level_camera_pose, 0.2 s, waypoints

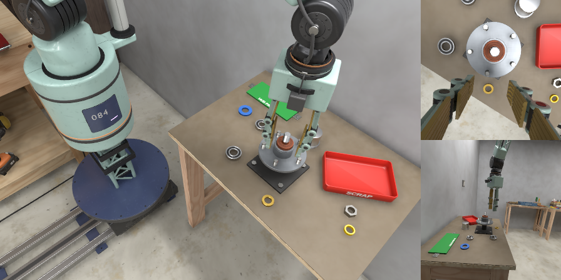R 188 607 478, 0 100 -1, 93 -1 -38, 64. Base. Camera 805, 0 78 63, 100 0 0
R547652370500600499593499462064 B500500500

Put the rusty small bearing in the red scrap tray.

R551650380500600500593500463064
